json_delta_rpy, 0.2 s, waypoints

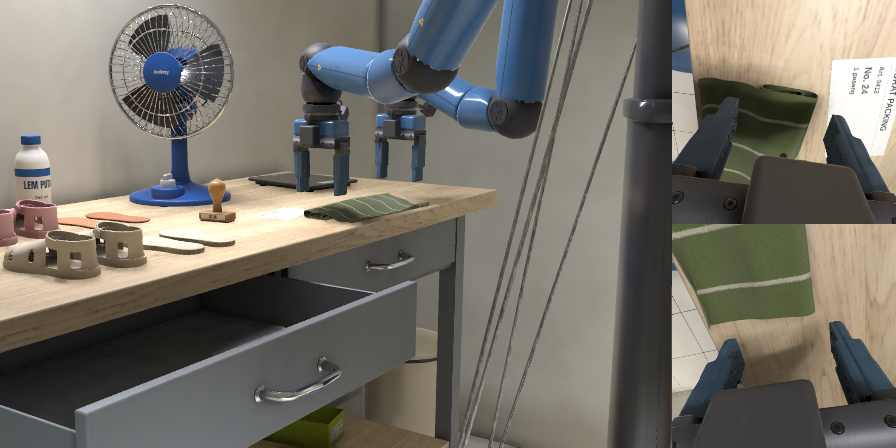R 336 -441 910, 1 -1 -100, 91 -41 1, 75. L 449 -197 910, 0 0 -100, 91 -42 0, 76. Base. Camera 100 1389 1124, 20 -97 -17, -98 -20 1

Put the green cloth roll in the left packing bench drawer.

{"right": {"position": {"x": 9.7, "y": 14.7, "z": -19.7}, "rotation": {"roll": 0.0, "pitch": 0.1, "yaw": -0.1}, "grip": 0.77}, "left": {"position": {"x": -0.4, "y": -3.8, "z": -23.0}, "rotation": {"roll": 0.1, "pitch": 0.1, "yaw": 0.0}, "grip": 0.78}, "base": {"forward": 0.3, "left": -0.3, "turn_left": 0.0}}
